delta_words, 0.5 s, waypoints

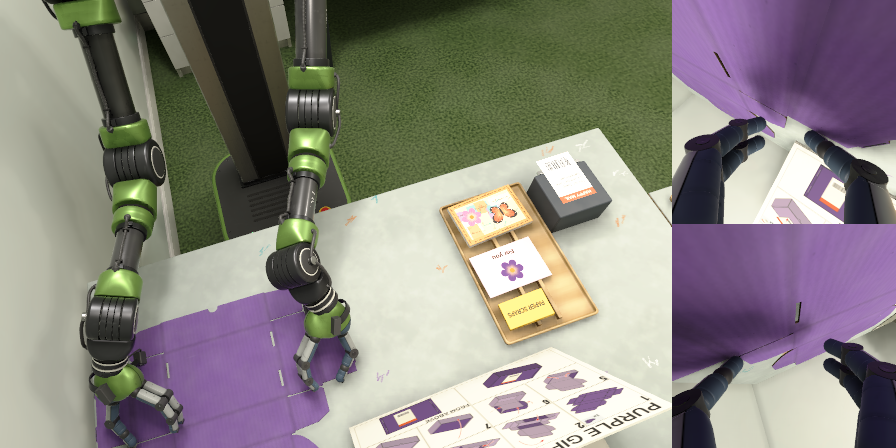R -414 941 83, 42 64 -65, 91 -33 26, 88, tips 0 -54 145, 12 51 146, -12 51 146. L -93 946 175, -8 60 -79, 87 44 24, 42, tips 0 31 146, 12 -28 147, -12 -28 147. Base. Camera 974, -7 88 47, 100 8 0

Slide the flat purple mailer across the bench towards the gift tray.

R left 14 down 1 away 103 tipaway 8 ccw 3 tipleft 1 close 1t500502501i500500500m500500500 L left 16 down 2 away 106 tipaway 7 cw 3 tipleft 2 open 2t500501500i500500500m500500500 B500500500
